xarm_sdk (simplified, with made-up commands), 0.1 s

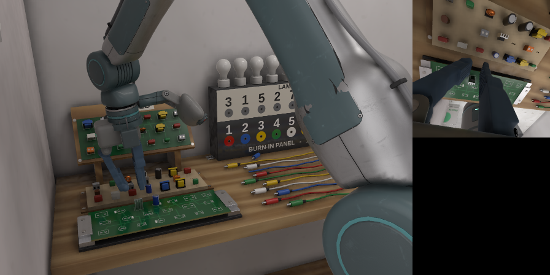R 575 10 56, 0 -11 -99, -33 -94 10, 20. Base. Camera -98 347 398, 75 -58 -32, -62 -78 -3
arm.set_servo_cartesian([574.8, 9.9, 55.8, 174.2, -2.1, -19.1])
arm.set_gripper_position(188)
base.move(0.0, 0.0, 0.0)

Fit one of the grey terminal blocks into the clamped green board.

arm.set_servo_cartesian([621.5, -4.3, 46.6, 166.9, -4.9, -18.2])
base.move(-0.2, 0.0, 0.0)
